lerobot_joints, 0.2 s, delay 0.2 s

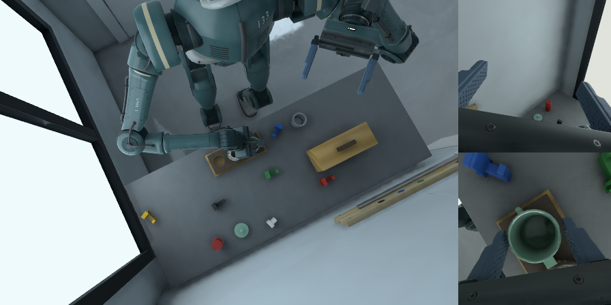R joints 52 38 -81 114 -121 63 -4, 373 -32 58, 9 42 -90, 98 -21 0, 67. L joints 70 42 -10 144 -111 84 30, 359 123 577, 76 -64 -7, -64 -74 -20, 110. Torso joints 446. Base. Camera 504 -159 1213, -11 3 -99, 33 94 -1
{"right_j1.pos": 52.0, "right_j2.pos": 37.7, "right_j3.pos": -80.7, "right_j4.pos": 113.7, "right_j5.pos": -121.3, "right_j6.pos": 62.9, "right_j7.pos": -4.2, "right_grip.pos": 61, "left_j1.pos": 70.3, "left_j2.pos": 42.0, "left_j3.pos": -9.6, "left_j4.pos": 143.6, "left_j5.pos": -111.0, "left_j6.pos": 83.7, "left_j7.pos": 30.1, "left_grip.pos": 100, "t1.pos": 445.8, "forward.pos": 0.0, "left.pos": 0.0, "turn_left.pos": 0.0}

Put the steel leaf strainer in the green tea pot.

{"right_j1.pos": 52.6, "right_j2.pos": 37.8, "right_j3.pos": -80.3, "right_j4.pos": 114.6, "right_j5.pos": -120.7, "right_j6.pos": 63.8, "right_j7.pos": -3.7, "right_grip.pos": 64, "left_j1.pos": 70.3, "left_j2.pos": 42.0, "left_j3.pos": -9.6, "left_j4.pos": 143.7, "left_j5.pos": -111.0, "left_j6.pos": 83.7, "left_j7.pos": 30.1, "left_grip.pos": 100, "t1.pos": 445.8, "forward.pos": -0.3, "left.pos": -0.1, "turn_left.pos": 0.0}
